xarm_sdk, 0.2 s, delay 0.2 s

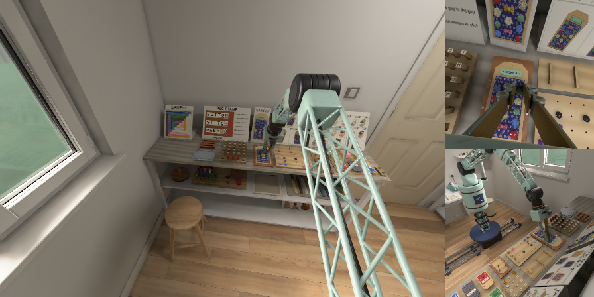R 1147 27 48, 39 0 -92, 0 -100 0, 22. Base. Camera 67 222 821, 80 11 -59, 14 -99 0
arm.set_servo_cartesian([1147.4, 27.3, 48.0, 179.8, -22.9, 0.2])
arm.set_gripper_position(105)
base.move(0.0, 0.0, 0.0)

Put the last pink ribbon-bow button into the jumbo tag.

arm.set_servo_cartesian([1144.5, 20.6, 62.0, 179.8, -23.0, 1.5])
arm.set_gripper_position(158)
base.move(0.0, -0.1, 0.0)
